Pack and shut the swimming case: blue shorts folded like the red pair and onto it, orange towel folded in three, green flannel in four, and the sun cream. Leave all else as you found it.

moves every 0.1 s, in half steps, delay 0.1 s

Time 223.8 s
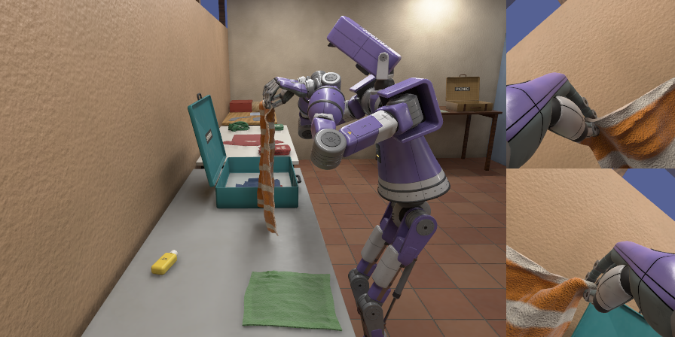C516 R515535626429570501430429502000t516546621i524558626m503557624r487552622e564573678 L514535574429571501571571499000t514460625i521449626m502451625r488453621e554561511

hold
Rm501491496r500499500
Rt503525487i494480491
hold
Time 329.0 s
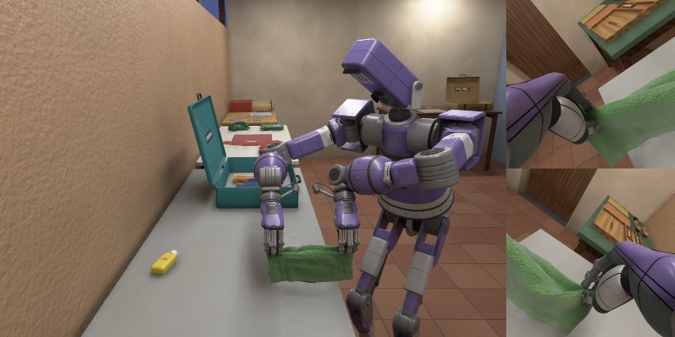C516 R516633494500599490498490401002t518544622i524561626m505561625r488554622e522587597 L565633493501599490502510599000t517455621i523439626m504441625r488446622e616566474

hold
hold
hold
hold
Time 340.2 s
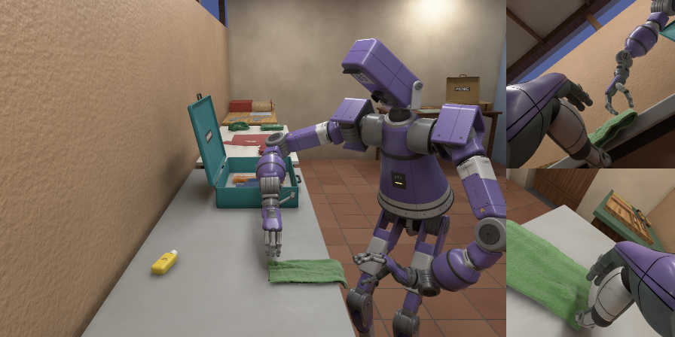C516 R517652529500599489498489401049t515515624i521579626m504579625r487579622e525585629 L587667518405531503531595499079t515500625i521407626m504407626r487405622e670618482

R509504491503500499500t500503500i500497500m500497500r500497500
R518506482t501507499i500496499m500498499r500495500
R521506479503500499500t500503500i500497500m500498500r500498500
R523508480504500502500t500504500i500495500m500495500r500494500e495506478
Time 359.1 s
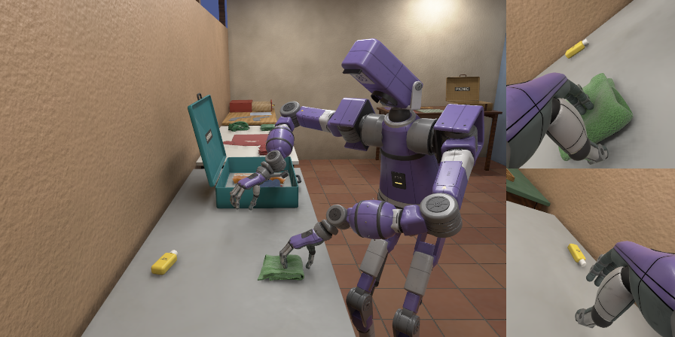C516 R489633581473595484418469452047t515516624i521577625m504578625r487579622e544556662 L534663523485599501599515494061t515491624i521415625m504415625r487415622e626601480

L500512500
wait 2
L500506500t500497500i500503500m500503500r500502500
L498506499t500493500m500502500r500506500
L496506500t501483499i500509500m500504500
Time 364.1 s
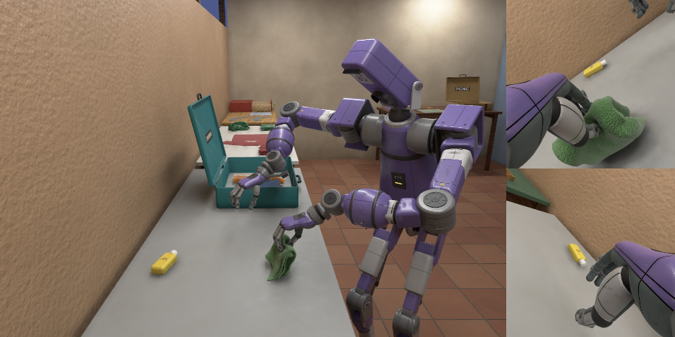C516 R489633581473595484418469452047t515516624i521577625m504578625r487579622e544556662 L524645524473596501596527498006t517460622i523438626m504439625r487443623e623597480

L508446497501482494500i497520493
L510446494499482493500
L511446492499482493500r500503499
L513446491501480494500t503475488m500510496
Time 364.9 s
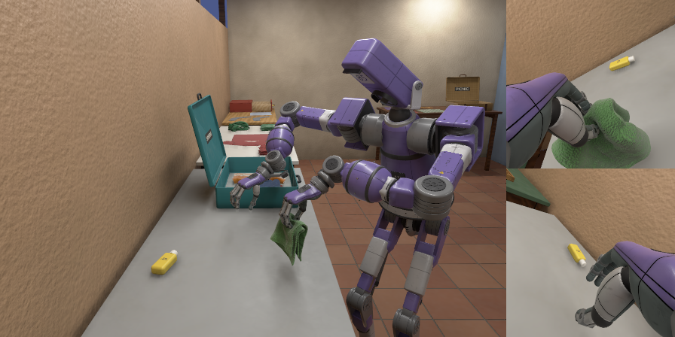C516 R489633581473595484418469452047t515516624i521577625m504578625r487579622e543556662 L529622521480598495594521526006t515460623i521439626m503440625r487443622e618587478

L528446489500472500500t504474488r501503499
L528452489500474500500
L517470493498484499500
L505490498i498520492
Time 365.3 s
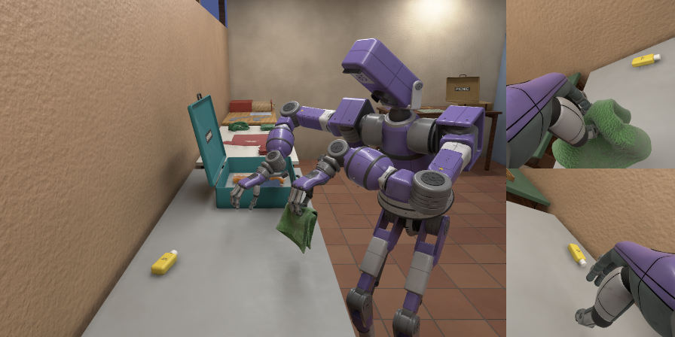C516 R489633581473595484418469452047t515516624i521577625m504578625r487579622e543556662 L535610518481598491587521545006t514460623i522439626m503440625r487443622e616584478

hold
hold
hold
Lm501510496
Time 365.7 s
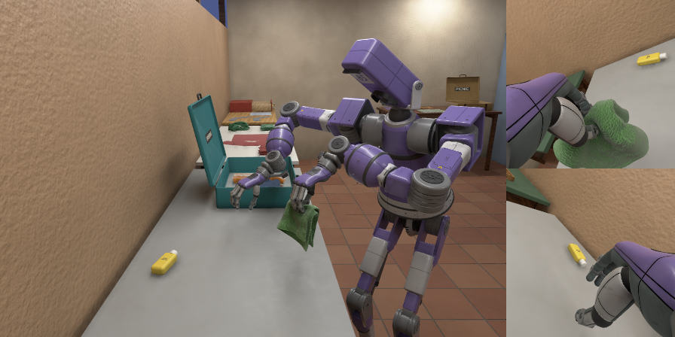C516 R489633581473595484418469452047t515516624i521577625m504578625r487579622e543556662 L536609518482598490586521547006t514461623i520439626m503440625r487444622e615583478

hold
hold
hold
hold
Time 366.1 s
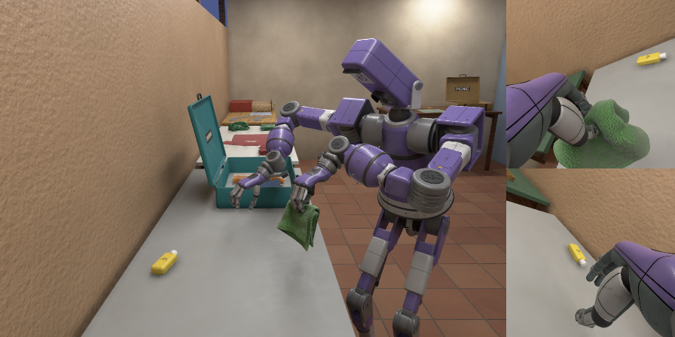C516 R489633581473595484418469452047t515516624i521577625m504578625r487579622e543556662 L536609518482598490586521547006t514461623i520439626m503440626r487444622e615583478

hold
R500502473500502500500t500499500i500502500m500501500r500501500 L516500486500496500500e513494486
R500504446500506500500t500497500i500503500m500502500r500502500 L531498473500494500500
R500504433500506500500r500502500 L536496467500494500500
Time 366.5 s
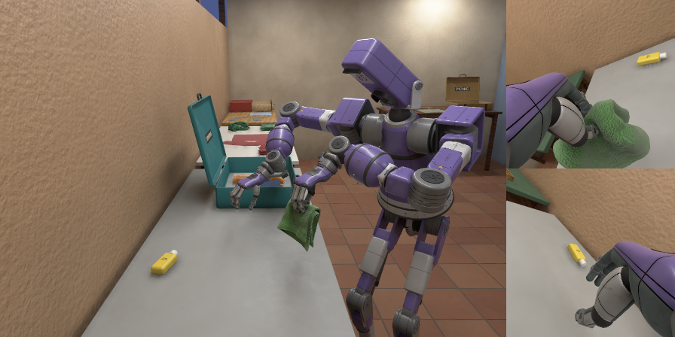C516 R489633579473595484418469452048t515516624i521578625m504578625r487579622e542558661 L537609517482598489586521547006t514461623i520439626m503440626r487444622e616582477

R500502433500506500500i500502500m500502500r500502500 L536496467500494500500
R500504436499506502500t500498500i500502500m500502500r500502500 L538496468500494500500
R500504437499508502500t500498500i500502500m500503500r500503500 L537498469500494500500
R500504436500508500500t500498500i500502500 L538498468499494502500e538496476
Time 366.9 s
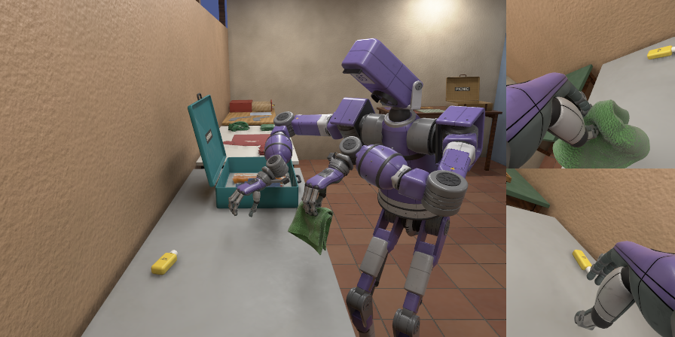C516 R489634565473595485416469456053t515513624i521581625m504581625r487581622e535568653 L545608510482598489583521551006t513461623i520440626m503440626r487444622e624583472

R499504435502506501500t500498500i500502500m500502500r500502500 L536496467
R499504435501506503500t500498500i500502500m500502500r500502500 L536494468500496500500
R500504436499508502500t500498500i500502500r500502500 L537496469500494500500
R500504436499508502500t500497500i500502500m500502500r500502500 L537498469500494500500
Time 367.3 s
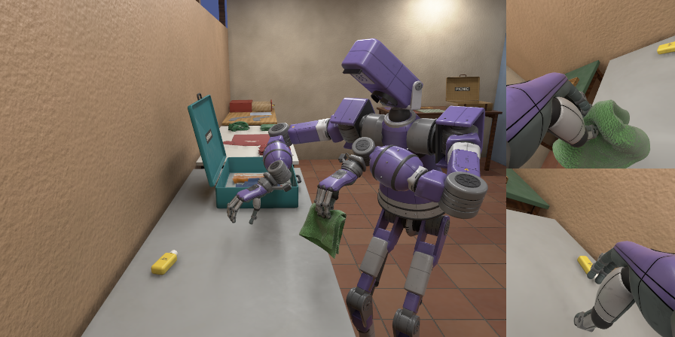C516 R488635551471595487413469461058t515511624i521583625m504583625r487584622e529578641 L553608503482598488582522554006t513461623i520440626m503440626r487444622e633582467

R499504435499506502500i500502500r500502500e481530435 L537498469500494500500
R499504435500506500500t501497500i500502500m500503500r500502500 L536496468498494499500
R500504437500506500500i500502500r500502500 L536496468498494499500e544492484
R500504437499506502500t500498500i500502500m500503500r500502500 L538496468500494500500e547488485
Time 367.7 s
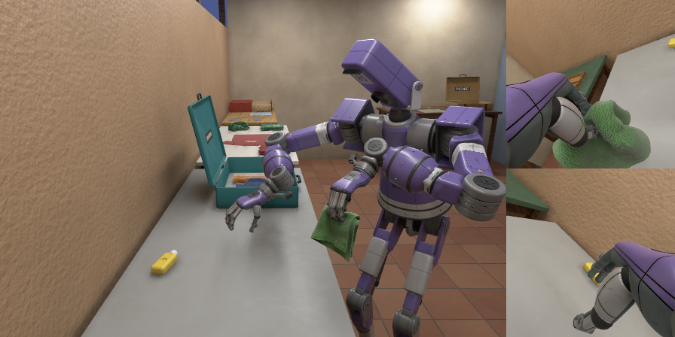C516 R488636539470595488412468465062t515508624i521585625m504585625r487586622e525585627 L560607497482598487579522557006t513461623i520440626m503440626r487444623e641583464

R500504436499508502500t500498500i500502500r500502500 L538496468500494500500
R500504436500508500500t500497500i500503500m500502500r500503500 L536496468500494500500
R499504435499506502500t500498500 L536498468500494500500
R498504437499506502500t500498500i500503500m500502500r500502500 L536498468500494500500
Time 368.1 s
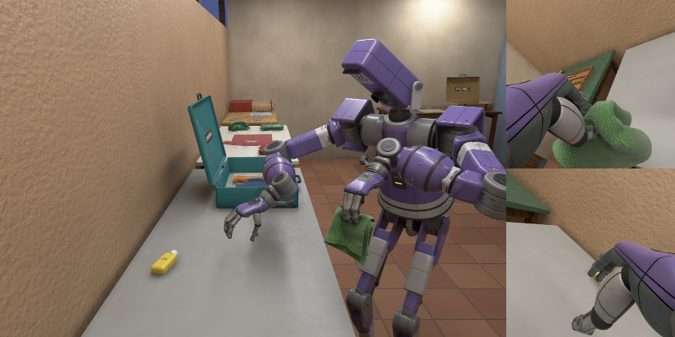C516 R488637523470595490410468471068t515505624i521588625m504589625r487589622e524591611 L569606489483597486577522560006t513461623i520440626m503440626r487444623e652581461

R500504437499508502500t500498500r500502500 L538496468499494502500
R500504436499506502500t500497500i500502500m500503500r500502500 L538496468499494502500m501511495
R500504436500506500500 L537496469498494499500
R499504435500506500500t500497500i500502500m500503500r500502500e515500425 L537496469498494499500e552484499
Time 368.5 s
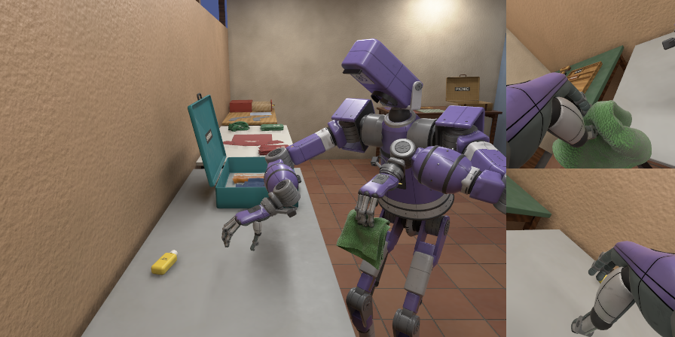C516 R488638510468594491409467475073t515503624i521591625m504591625r487592622e525595596 L577605482482597485574523563006t513461623i520440626m503440626r487444623e663580460

R500504436499506502500r500502500e517498426 L536496468500494500500e555482501
R500502436499508502500t500498500i500503500m500502500r500503500 L538496468500494500500e556486503
R500504436499508502500t500498500m500502500 L538498468500494500500e558486504
R498502437499506502500t500498500i500503500m500503500r500503500 L536496468499494502500
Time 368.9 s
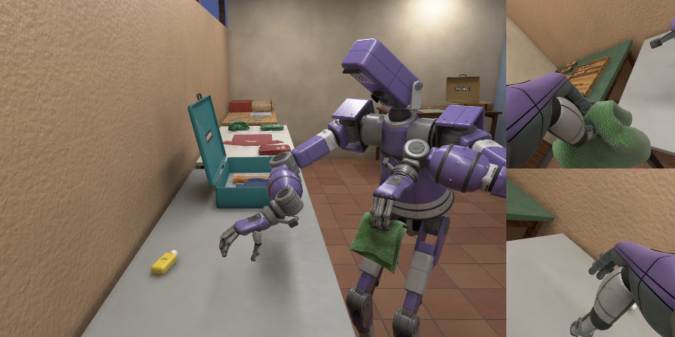C516 R487639496468594493408467480079t515500624i521593625m504594625r487594622e529595580 L585605475483597484571523566006t513461623i520440626m503440626r487444623e675577460

R500504442500506500500 L534496472499494502500
R501502462 L522498482
R502500487
R499500502499500502500
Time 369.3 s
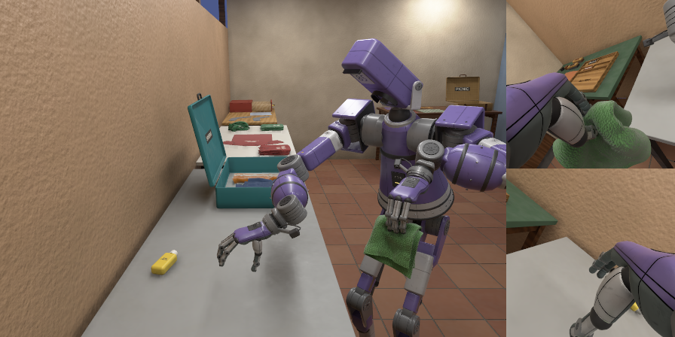C516 R487639485467594494407467484083t515498624i521596625m503596625r487597622e535594566 L592604470483597483569524568006t512461623i520440626m503440626r487443623e685574461

R499500502
R500502500
L501500498
hold
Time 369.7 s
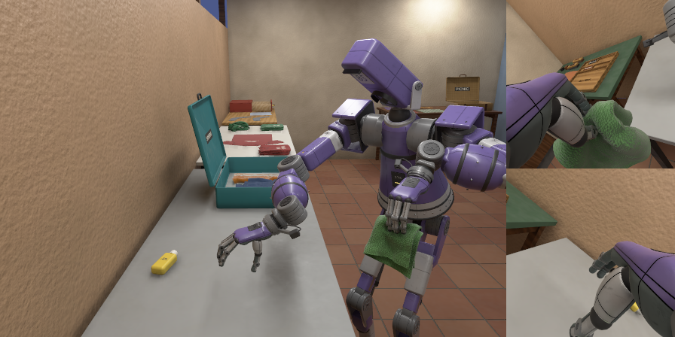C516 R487639484466594494407466484084t515498624i521596625m503596625r487597622e535594566 L592604469483597483569524568006t512461623i520440626m503440626r487443623e685574461

hold
hold
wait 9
B504500495
B514501483
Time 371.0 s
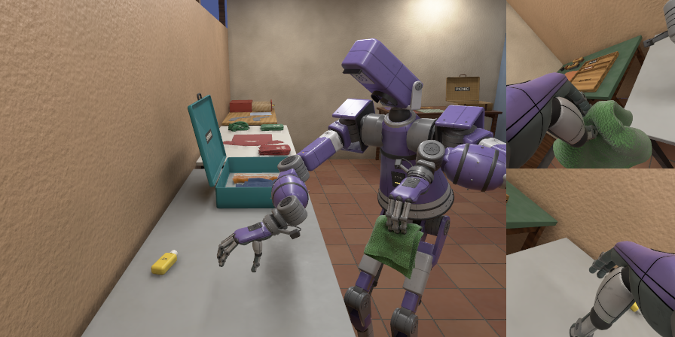C516 R487639484466594494407466484084t515498624i521596625m503596625r487597622e535594566 L592604469483597483569524568006t512461623i520440626m503440626r487443623e685574461

B527501467
B539501452
B549500440
B555500433
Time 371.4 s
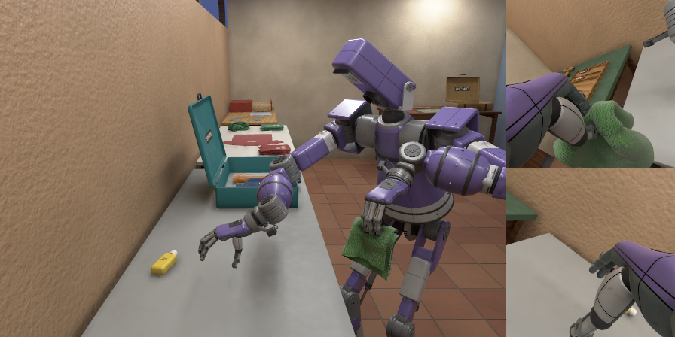C516 R473639491466594497406466492084t515498624i521596625m503596625r487597622e527594568 L576604467481597484575524562006t513461623i520440626m503440626r487444623e667574451

Lt505473487 B556500431
B554500433
Lr500503499 B548500440
B540500451
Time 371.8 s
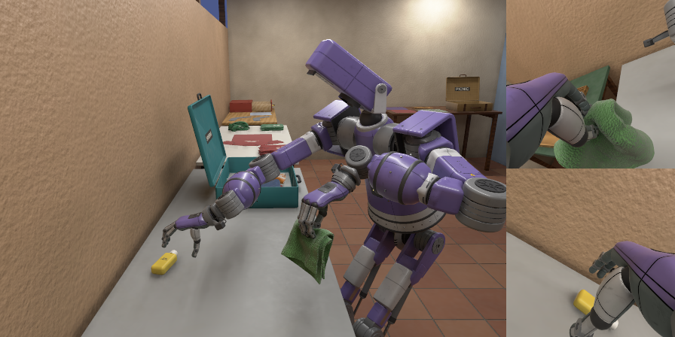C516 R440640511466594504407466511084t515498624i521596625m503596625r487597622e510594576 L536604466479597489586524546006t514461623i520440626m503440626r488444622e623574432

B528500464
B515500480
hold
hold
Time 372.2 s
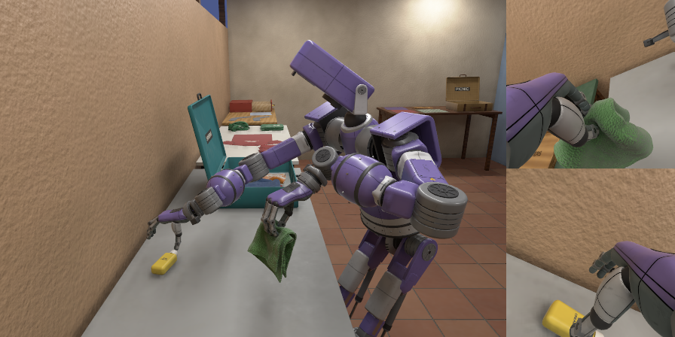C516 R423640526467594508408466522084t515498624i521596625m503596625r487597622e500594582 L513605470478597491590524536005t514461623i520440626m503441625r487444622e596574426

hold
hold
hold
hold
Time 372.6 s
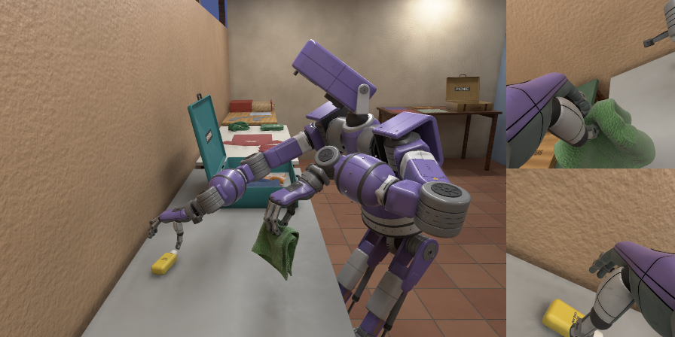C516 R424639525467594508409466522084t515498624i521596625m503596625r487597622e501594582 L515604470478597491590524536005t514461623i520440626m503441625r487445622e597574426

hold
hold
hold
hold
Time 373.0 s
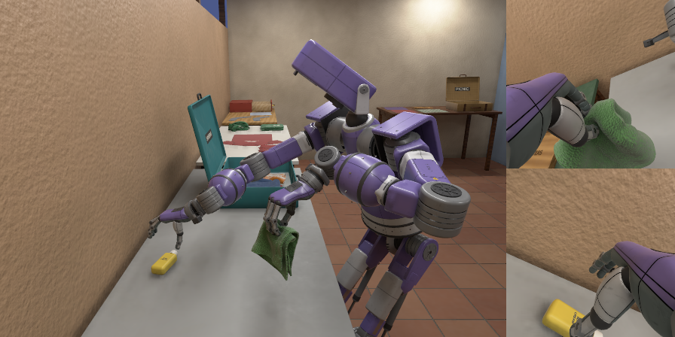C516 R424639525467594508409466522084t515498624i521596625m503596625r487597622e501594582 L514604470478597491590524536005t514461623i520440626m503441625r487445622e597574426

hold
hold
hold
hold
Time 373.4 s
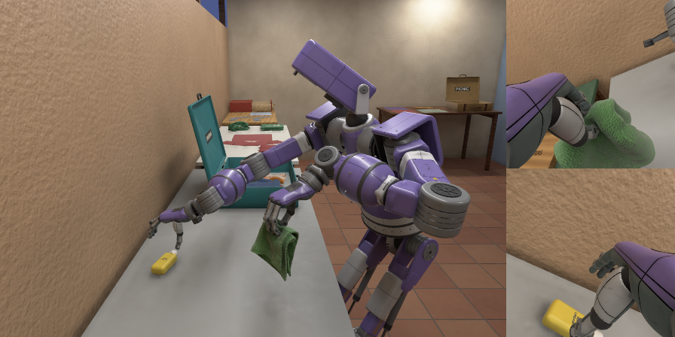C516 R424639525467594508409466522084t515498624i521596625m503596625r487597622e501594582 L514604470478597491590524536005t514461623i520440626m503441625r487445622e597574426

hold
hold
hold
hold
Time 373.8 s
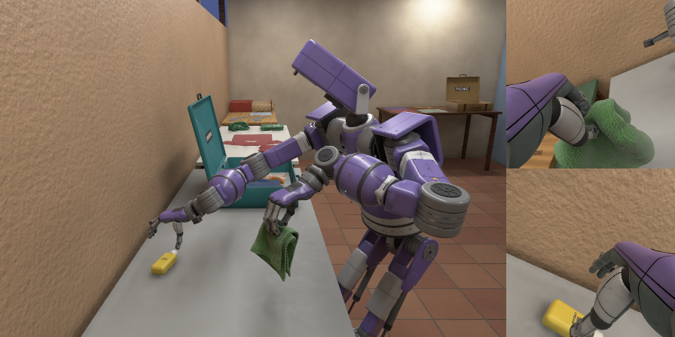C516 R424639525467594508409466522084t515498624i521596625m503596625r487597622e501594582 L514604470478597491590524536005t514461623i520440626m503441625r487445622e597574426

hold
hold
hold
hold
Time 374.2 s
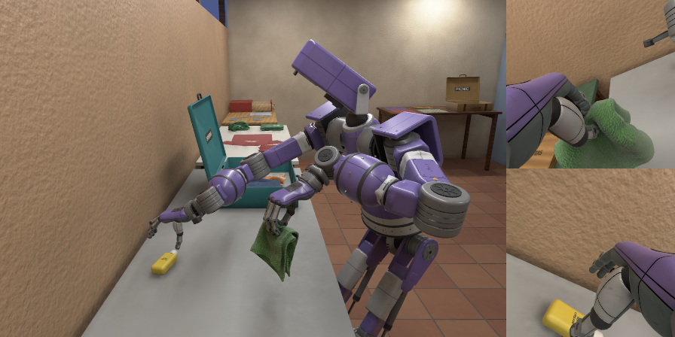C516 R424639525467594508409466522084t515498624i521596625m503596625r487597622e501594582 L514604470478597491590524536005t514461623i520440626m503441625r487445622e597574426

hold
hold
hold
hold
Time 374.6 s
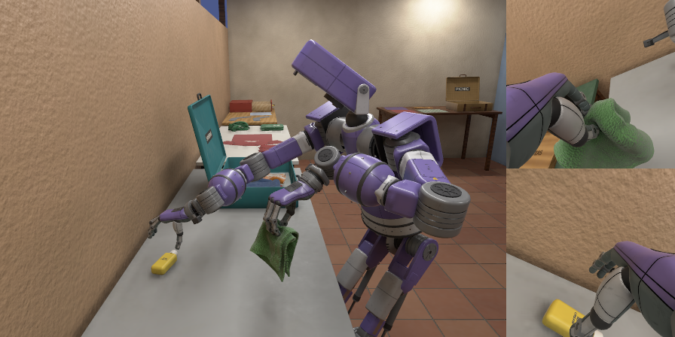C516 R424639525467594508409466522084t515498624i521596625m503596625r487597622e501594582 L514604470478597491590524536005t514461623i520440626m503441625r487445622e597574426

hold
hold
hold
hold
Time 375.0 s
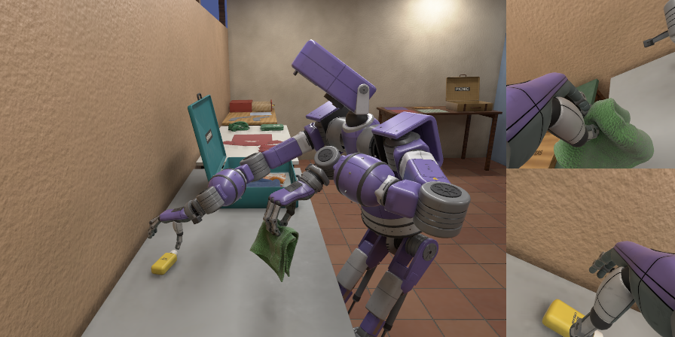C516 R424639525467594508409466522084t515498624i521596625m503596625r487597622e501594582 L514604470478597491590524536005t514461623i520440626m503441625r487445622e597574426

hold
hold
hold
hold
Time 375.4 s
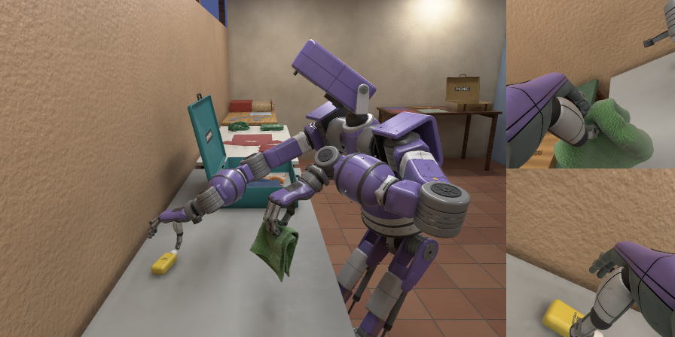C516 R424639525467594508409466522084t515498624i521596625m503596625r487597622e501594582 L514604470478597491590524536005t514461623i520440626m503441625r487445622e597574426

hold
hold
hold
R491518513496500489500i500499500m501499500r500499500
R483536525495502478500
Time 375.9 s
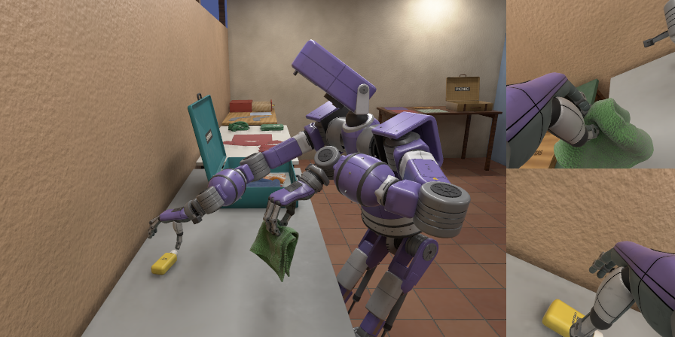C516 R424639525467594508409466522084t515498624i521596625m503596625r487597622e501594582 L514604470478597491590524536005t514461623i520440626m503441625r487445622e597574426

R480546528494502472500
R483548521494500472500t500501500
R488544514494500479500
R493538505497502487500
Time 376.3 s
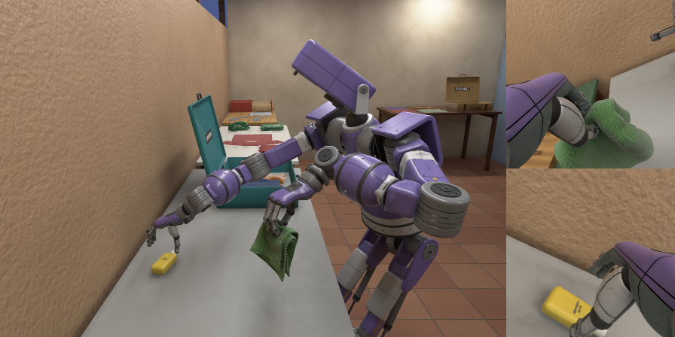C516 R421649530485599504404484524083t515498624i521595625m504596625r487596622e501594580 L514604470478597491590524536005t514461623i520440626m503441625r487445622e597574426

R496534503498502495500
R498530499499500497500i500499500m500499500r500499500
R499530502
R498530499499500497500
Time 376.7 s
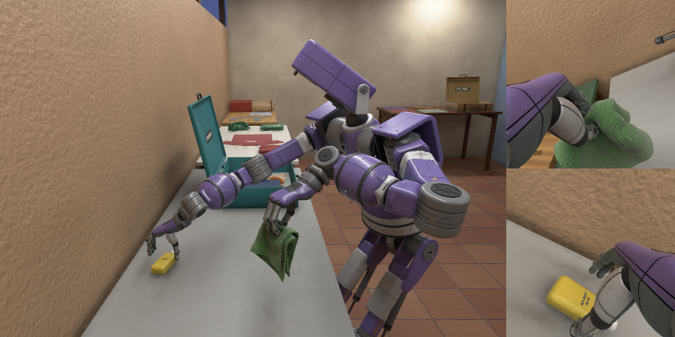C516 R420657531492600502404491525082t515499624i521595625m504595625r487596622e502595575 L514604470478597491590524536005t514461623i520440626m503441625r487445622e597574426

R497530501
R498528499
R500520500500500500500
hold
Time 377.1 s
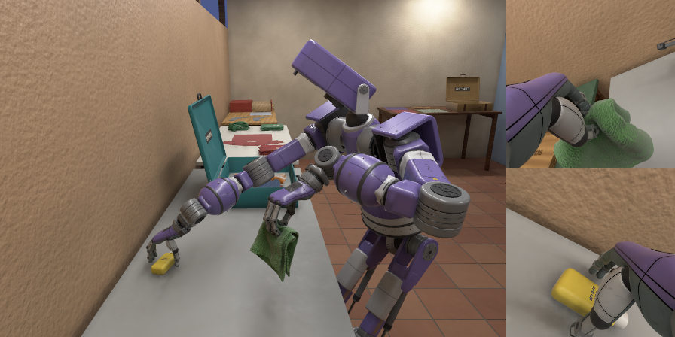C516 R420663531493600502403493525081t515499624i521594625m504595625r487595622e504596570 L514604470478597491590524536005t514461623i520440626m503441625r487445622e597574426

hold
hold
Rt500504500i500496500m500496500r500496500
Rt500506500i500497500m500498500
Rt500502500i500499500r501500500
